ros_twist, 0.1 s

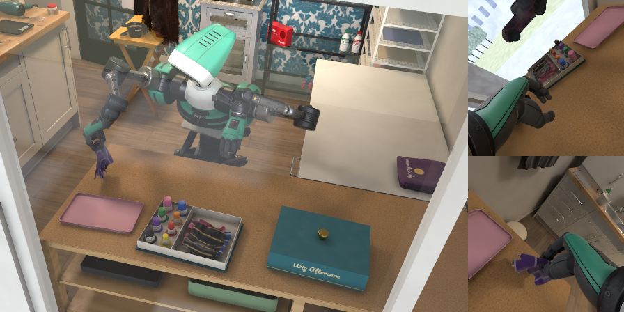R 666 -186 954, -4 8 -100, 37 -93 -9, 0, tips 14 35 125, 22 49 125, 6 50 127, -10 43 56, -22 42 51. L 493 278 989, -1 -1 -100, -100 -7 1, 24, tips 15 -27 124, 24 -66 125, 6 -66 125, -10 -40 66, -22 -39 59. Base. Camera 1802 773 1993, -76 -27 -59, -38 92 7

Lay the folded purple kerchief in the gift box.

right_twist: {linear: {x: -0.014, y: 0.059, z: 0.032}, angular: {x: 0.05, y: 0.06, z: 0.55}}
right_gripper: {position: 0.000}
right_thumb: {thumb_x: 0.000, thumb_y: 0.000, thumb_z: 0.000}
right_index: {index_x: 0.000, index_y: 0.000, index_z: 0.000}
right_middle: {middle_x: 0.000, middle_y: 0.000, middle_z: 0.000}
right_ring: {ring_x: 0.000, ring_y: 0.000, ring_z: 0.000}
right_little: {little_x: 0.000, little_y: 0.000, little_z: 0.000}
left_twist: {linear: {x: 0.000, y: 0.000, z: 0.000}, angular: {x: 0.00, y: 0.00, z: 0.00}}
left_gripper: {position: 0.024}
left_thumb: {thumb_x: 0.000, thumb_y: 0.000, thumb_z: 0.000}
left_index: {index_x: 0.000, index_y: 0.000, index_z: 0.000}
left_middle: {middle_x: 0.000, middle_y: 0.000, middle_z: 0.000}
left_ring: {ring_x: 0.000, ring_y: 0.000, ring_z: 0.000}
left_little: {little_x: 0.000, little_y: 0.000, little_z: 0.000}
cmd_vel: {linear: {x: 0.000, y: 0.000}, angular: {z: 0.00}}
